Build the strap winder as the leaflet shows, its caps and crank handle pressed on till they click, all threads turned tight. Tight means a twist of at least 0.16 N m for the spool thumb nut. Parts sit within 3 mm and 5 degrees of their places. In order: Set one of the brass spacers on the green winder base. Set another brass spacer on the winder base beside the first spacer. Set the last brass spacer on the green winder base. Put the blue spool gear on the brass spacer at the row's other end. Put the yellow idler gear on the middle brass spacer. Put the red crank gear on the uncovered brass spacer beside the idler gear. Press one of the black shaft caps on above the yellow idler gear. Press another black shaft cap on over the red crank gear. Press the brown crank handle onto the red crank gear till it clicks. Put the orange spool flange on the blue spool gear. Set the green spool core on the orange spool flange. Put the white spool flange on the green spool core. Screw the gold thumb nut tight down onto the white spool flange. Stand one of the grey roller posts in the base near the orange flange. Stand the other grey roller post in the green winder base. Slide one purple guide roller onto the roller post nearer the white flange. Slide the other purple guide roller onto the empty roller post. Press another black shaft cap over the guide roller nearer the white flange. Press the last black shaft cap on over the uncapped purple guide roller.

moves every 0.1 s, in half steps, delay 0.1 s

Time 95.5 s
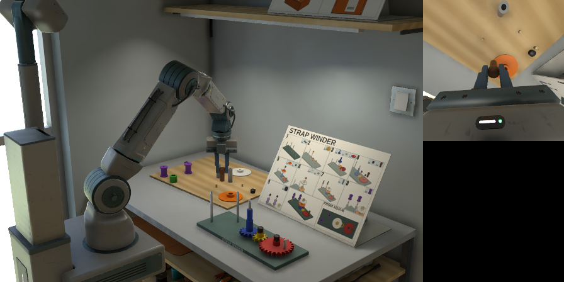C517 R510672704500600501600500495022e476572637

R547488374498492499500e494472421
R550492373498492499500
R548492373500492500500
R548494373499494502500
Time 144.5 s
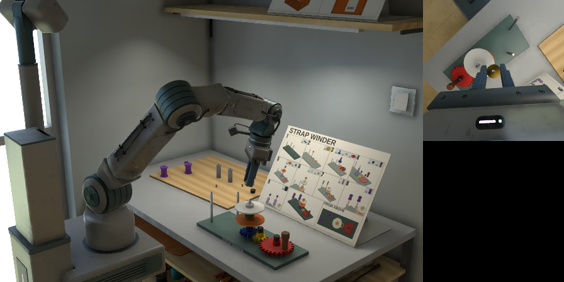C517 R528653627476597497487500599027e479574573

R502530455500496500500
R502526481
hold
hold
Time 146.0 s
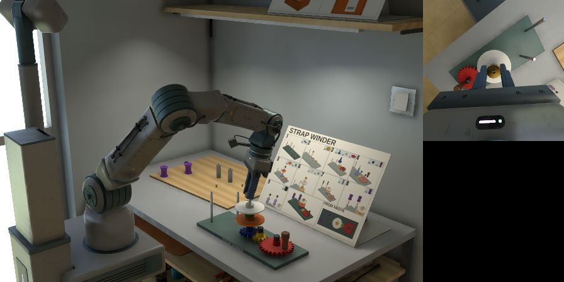C517 R527658619476597496483500599027e477576567

R500516500
R500514500
R499508502
R497504501
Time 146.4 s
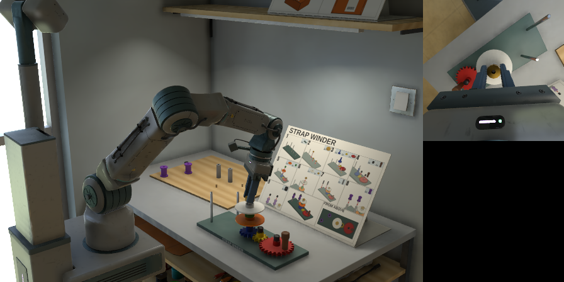C517 R527661619476597496483500599027e478576566

hold
hold
R499502502500548500500
R498502504500598500500
R500502504500622500500
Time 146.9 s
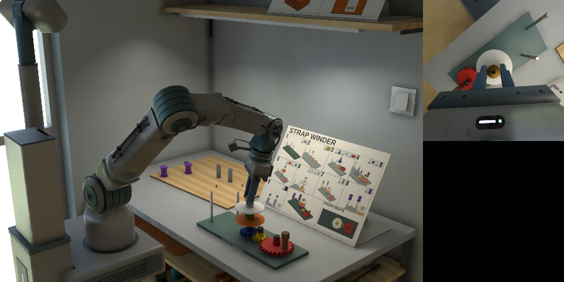C517 R527661619476597499495500600027e477576566

R500502504500622500500
R501502503500622500500e448458518
R502500501499624502500
R502500501499624502500
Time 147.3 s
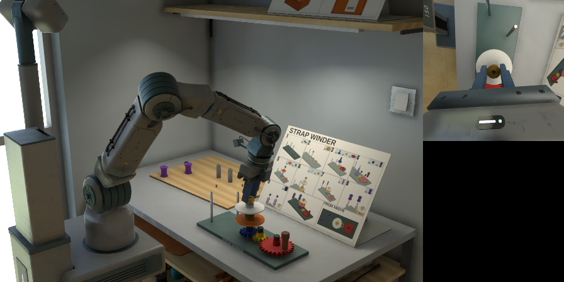C517 R528661620484597518573499568027e467568570

R501500498499622502500
R501500498499622502500
R499500497497624501500
R499500497497624501500
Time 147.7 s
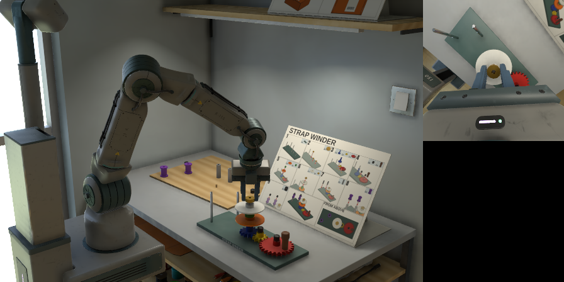C517 R529661620504597525599499487027e455558581

R498500495499622502500
R495500496501614503500
R495500496501606503500
R494500495501602503500
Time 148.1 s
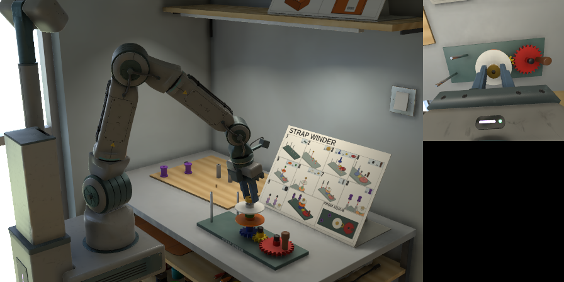C517 R530661619522597513554499416027e447553596

R493500497501600503500
R493500497501600503500
R493500497501602503500
R492500499502602501500
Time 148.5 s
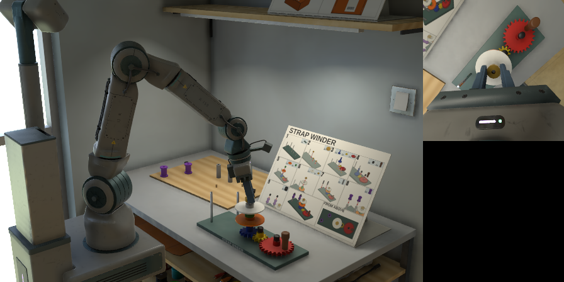C517 R530661619525597498494500400027e446552602

R492500499502608501500e528510506
R490498498502616501500e538512504
R491498500502622501500
R491498500500624500500
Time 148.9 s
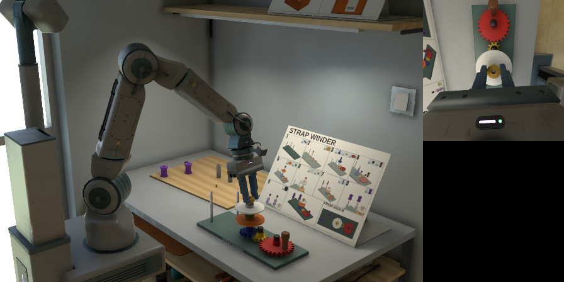C517 R529661618515597480420500440027e452554604

R490498502500624500500
R492498503501622498500
R492498503501622498500
R493498506500622500500e529514498
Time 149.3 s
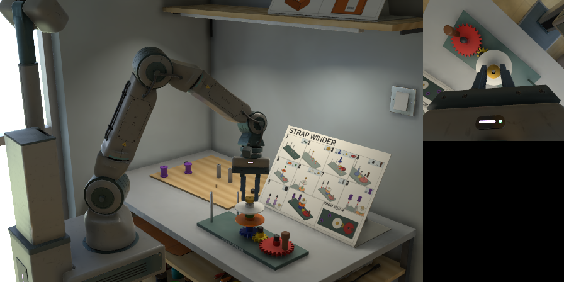C517 R528661617494597476403500524027e461557606

R496498505500600500500
R496498505500568500500
R498498504500548500500
R498498504500542500500
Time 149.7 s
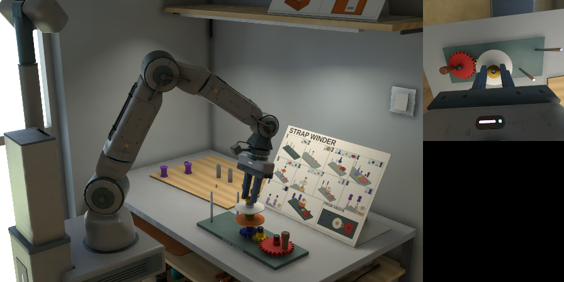C517 R527661618480597486442500582027e466559606

R498500504500542500500e498500523
R498500504500542500500e492500551
R498500504500542500500e490502572
R498500504500542500500e492506577
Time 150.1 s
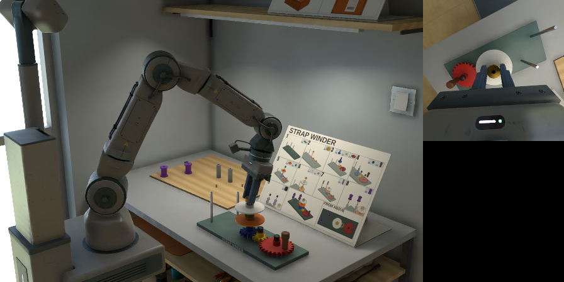C517 R527661618476597493470500595027e466560611

R498500504499542502500e495512581
R498502504499542502500e496518582
R498502504500540500500e498524582
R499500502500536500500e500526574
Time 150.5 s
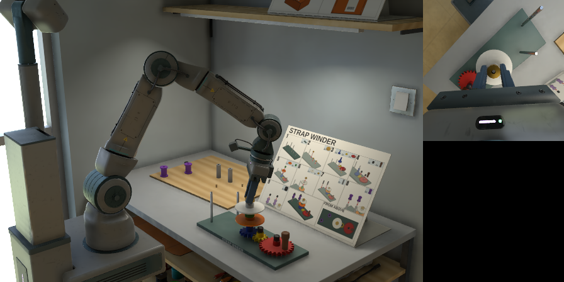C517 R527661619475597500501500600027e465562627

R499500502500522500500
hold
hold
R498500499501448498511e496504520
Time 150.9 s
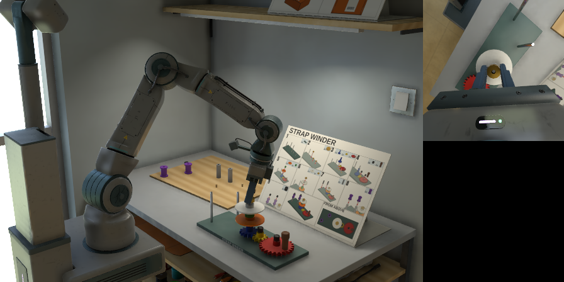C517 R527661619476597505518500598027e465565637

R499500497500400496500
R502500496501378494500
R503500493502376495500
R504500495503376497500e470474460
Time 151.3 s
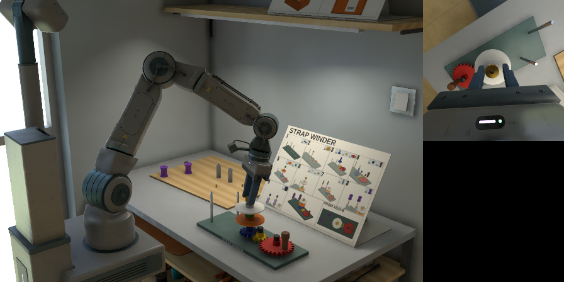C517 R527661619478597494473500596038e462564638

R503500499503376497500
R503500499505376498500
R503500499505376498500
R504502502504378500500
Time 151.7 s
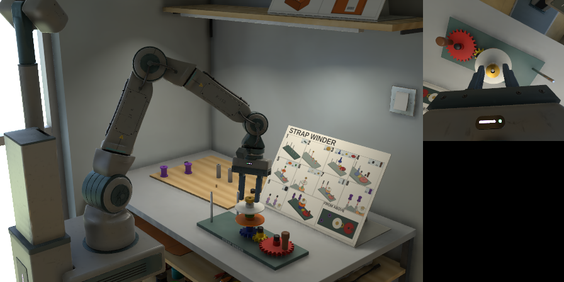C517 R528661618495598482404500527038e455559629

R502500501506378501500
R502500501505378502500
R502500501503376503500
R501500503503376503500
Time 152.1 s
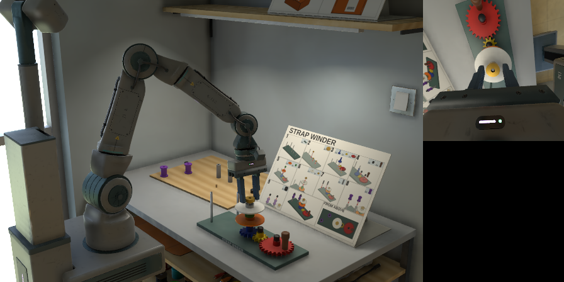C517 R528661618509599488418500442038e450555620

R501500503502376505500
R501500503502376505500
R499500502500376504500
R499500502500376504500
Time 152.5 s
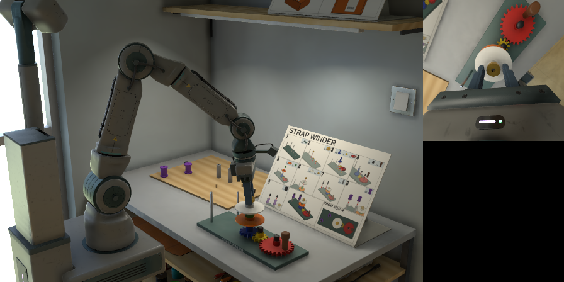C517 R529662619512599499494500400038e449554614

R499500502498376504500
R499500502497376503500
R497500501497376503500
R496500498495376502500
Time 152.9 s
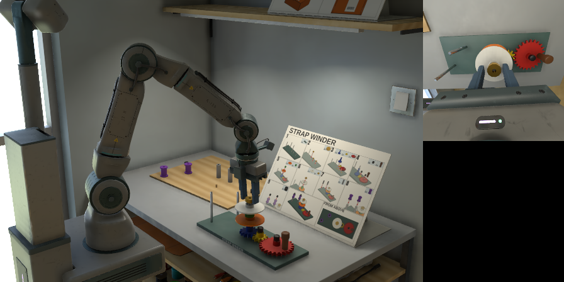C517 R529662619506600506574500433038e451554611

R498502499495376502500
R498500499496376500500
R500500500496376498500
R501500498495376498500
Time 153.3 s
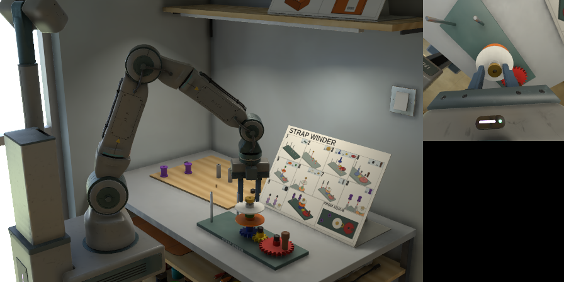C517 R528662619499600505599500516038e454555610

R499500497495376496500
R500500500497376497500
R500500500497384497495
R500502500499426497500
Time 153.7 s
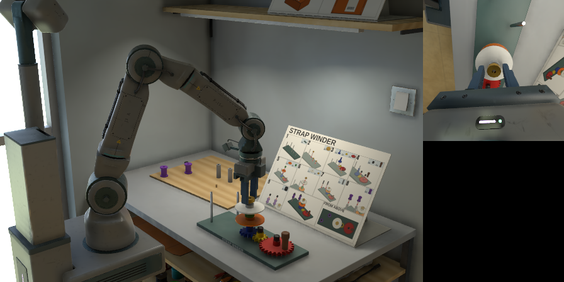C517 R528662619499600501548500587038e455555609

R500500500501472498495
hold
R500500500500500500495
hold
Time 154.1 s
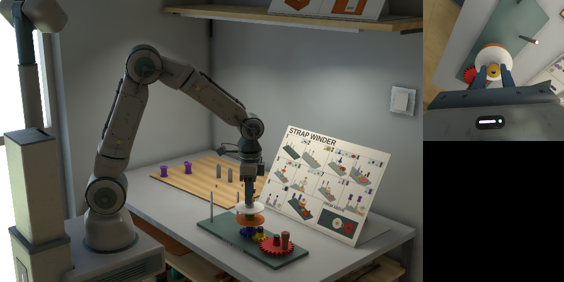C517 R528662619500600500517500599029e455555608

R500500500500510500495
R500500500500552500500
R500500500500596500500
R500500500500618500500
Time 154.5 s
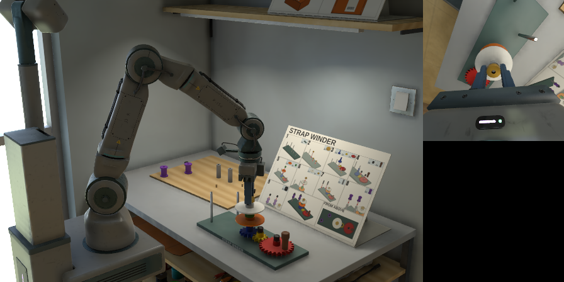C517 R528662619500600500531500595028e455555608

R501500498500622500500
R499500497500624500500
R499500497499624502500
R496500498499624502505
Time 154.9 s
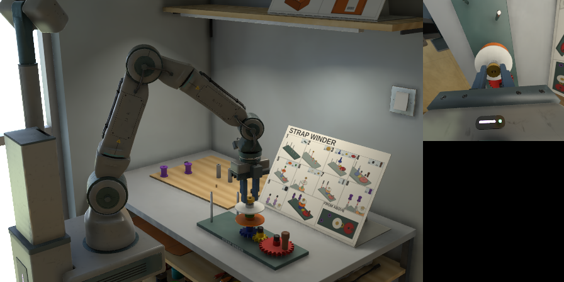C517 R528662619500600500593499537027e454555610

R496500498499624502500
R496500498499624502500
R495500498499624502500
R494500499499624502500
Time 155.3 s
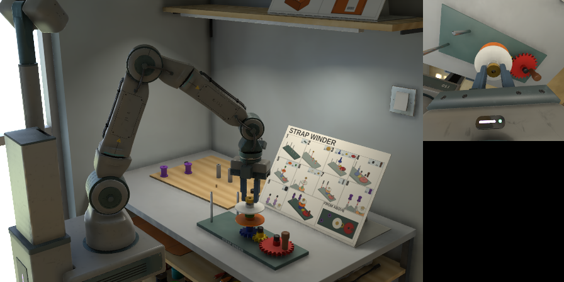C517 R529662619501600500587500451027e454555613

R494500499501624503500
R494500499501624503500
R494500499499624502500
R493500501499624502500
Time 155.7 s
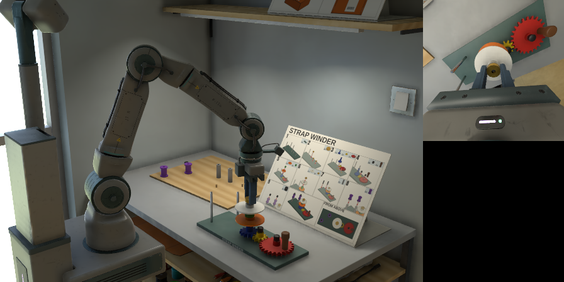C517 R529662619500600500516500401027e454555615

R493500501501624503500
R493500501502624501500
R492500503501624503500e497502523
R492500503501624503500
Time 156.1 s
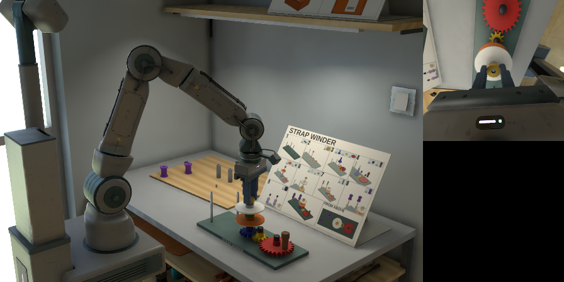C517 R529662618501600500433500426027e454556618

R494500504499624502500
R494500504501624503500
R494500504502624501500
R496502505500624500500
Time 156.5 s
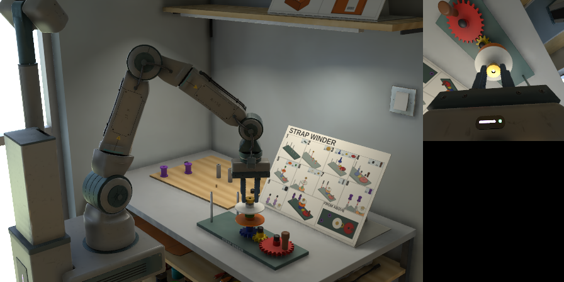C517 R529662618500600500400500507027e453556623

R496502505501624503500
R497502503501624503500
R497502503499624502500
R497502503499624502500e499514546
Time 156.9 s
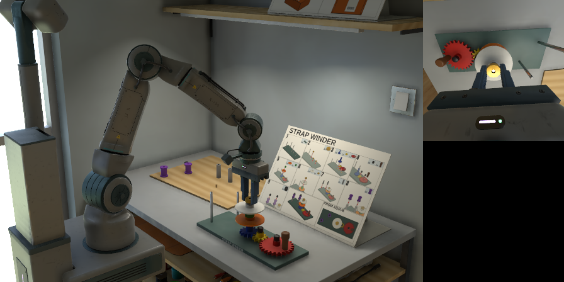C517 R528662618500600500443500582027e453558628

R497502503499616502500e501526572
R498502504500574500500e500524564
R499502502500528500500
hold
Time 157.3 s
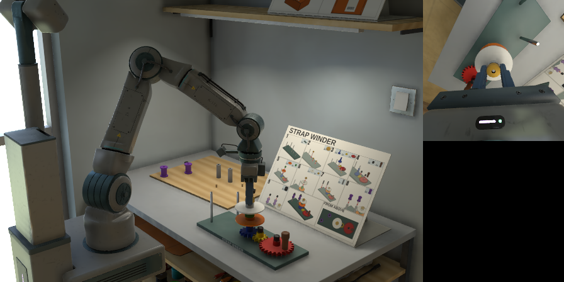C517 R528662619500600500515500599027e453561639

hold
R497502501500450500511e500500500
R497502501502400501500
R499502502502376501500
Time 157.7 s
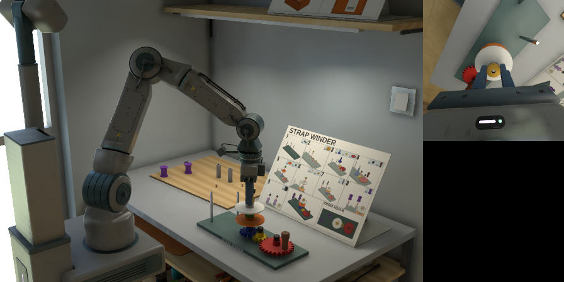C517 R528662619500600500505500600029e453562640

R501498498500376500500
R501498498500376500500
R500498500501376498500
R500498500503376499500
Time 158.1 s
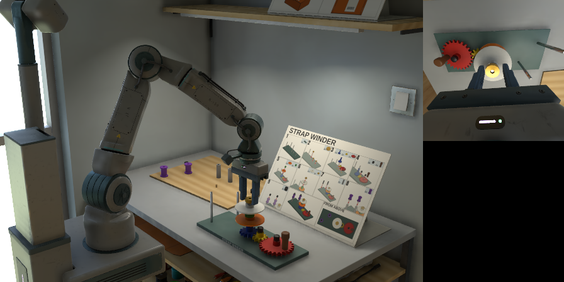C517 R528662619500600500425500567038e453559631

R498500499500378500500
R500500500500378500500
R500500500500376500500
R500500500500376500500
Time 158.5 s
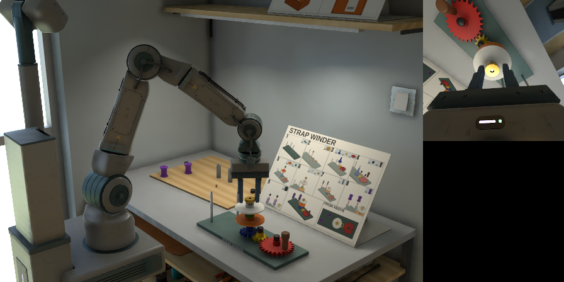C517 R528662619500600500401500484038e453557624

R500500500500376500500
R500500500502376501500
R500500500502376501500
R500500500500378500500
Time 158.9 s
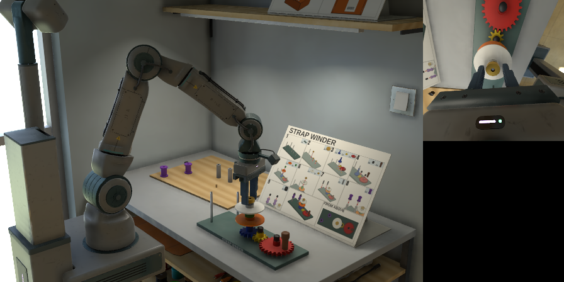C517 R528662619500600500452500412038e454556620

R500500500500376500500
R500500500500376500500
R500500500500376500500
R500500500500376500500
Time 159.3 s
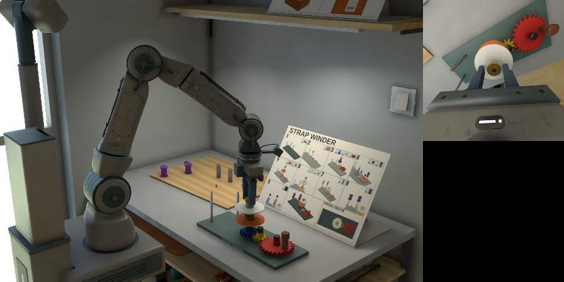C517 R528662619500600500538500408038e454555616

R500500500500376500500
R500500500502376501500
R500500500502376501500
R500500500501378498500
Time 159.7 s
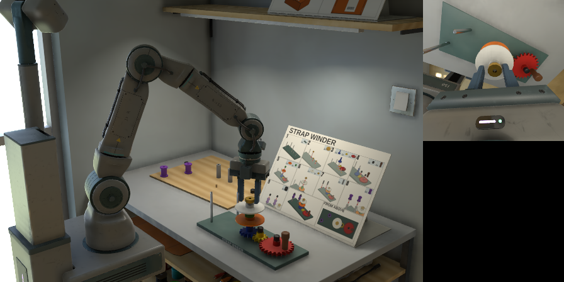C517 R528662619499600500596501472038e454555613

R500500500501378498500
R498500499500376500500
R500500500500376500500
R500500500500376500500
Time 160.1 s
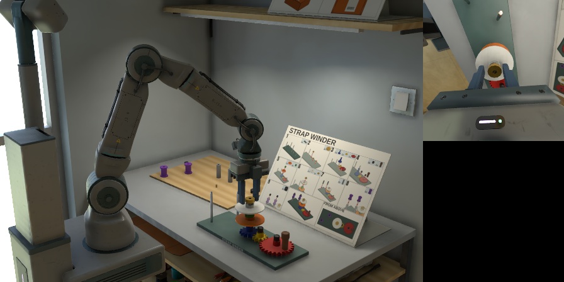C517 R528662619500600500582500558038e455555611

R500500500500384500495
R500500500500426500500
R500500500500472500495
hold
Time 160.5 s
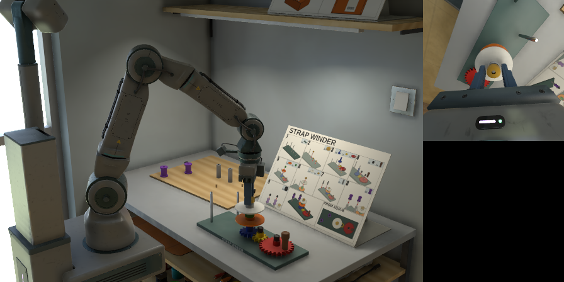C517 R528662619500600500520500598033e455555609

R500500500500500500495
hold
R500500500500508500495
R500500500500550500500
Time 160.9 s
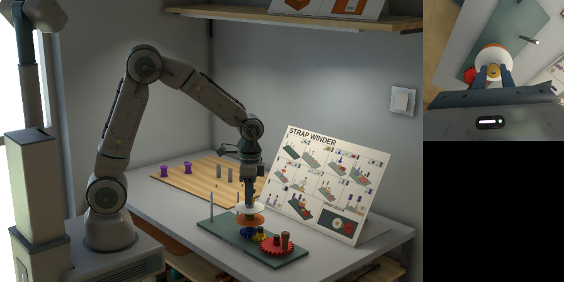C517 R528662619500600500517500598028e455555609

R500500500500596500500
R500500500500620500500
R498500499500624500500
R499500497500624500500
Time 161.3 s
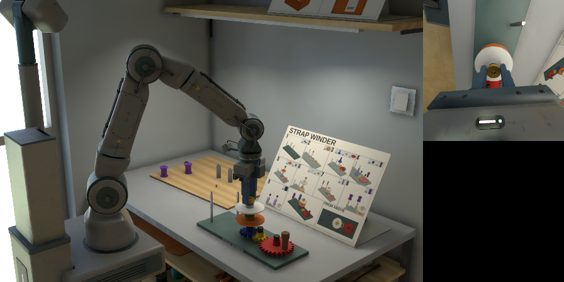C517 R528662619500600500568500574028e455555610

R497500497500624500500
R496500498499624502500
R495500498499624502505
R495500498499624502500
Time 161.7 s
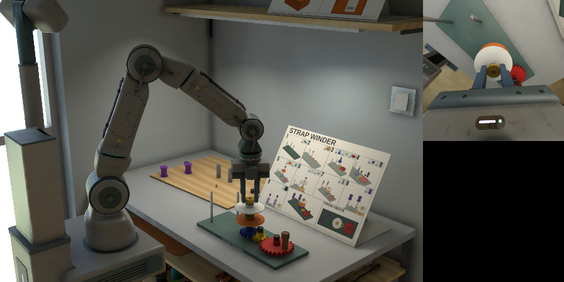C517 R529662619501600500600499493027e454555612

R495500498501624503500
R492500499501624503500
R492500499501624503500e497502521
R492500499501624503500
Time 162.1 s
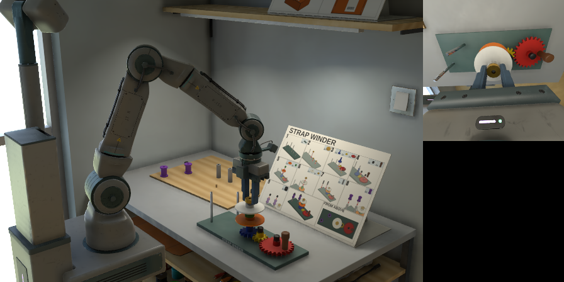C517 R529663619501600500557500418027e454555615

R491500500501624503500
R491500500501624503500
R491500500501624503500
R493500501501624503500
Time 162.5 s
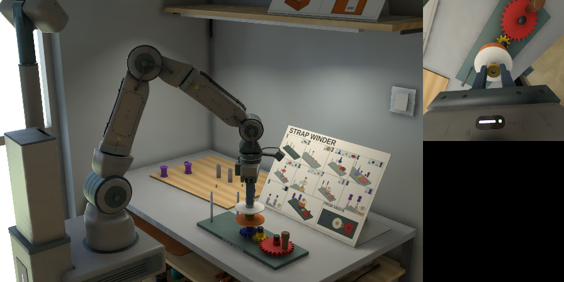C517 R529663618501600500471500404027e454556619

R492500503501624503500
R492500503501624503500
R494500504501624503500
R494500504502624501500
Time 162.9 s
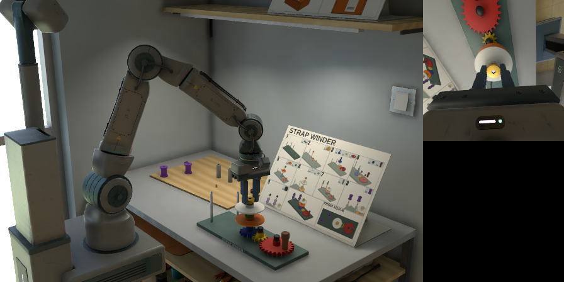C517 R529663618501600499407500463027e454556623

R494500504502624501500
R496500505502624501500
R496500505501624503500e498510539
R497500503501624503500
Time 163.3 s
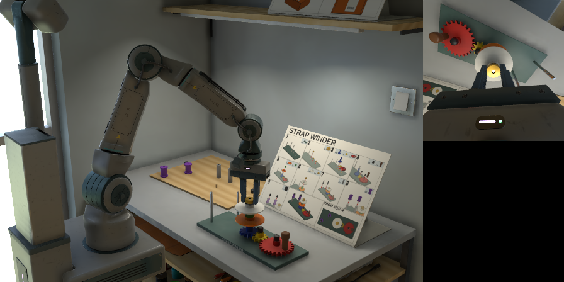C517 R528663618500600500413501550027e453558628

R498500504500624500500
R498500504500624500500
R498500504501616503500e504534580
R499500502500574500500e503534571
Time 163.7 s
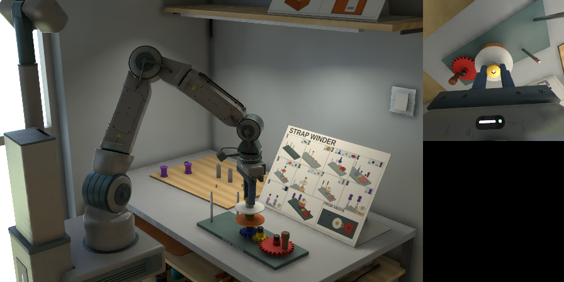C517 R528662619500600500485500599027e453560637

R499500502500528500500
hold
hold
R499500502500450500511
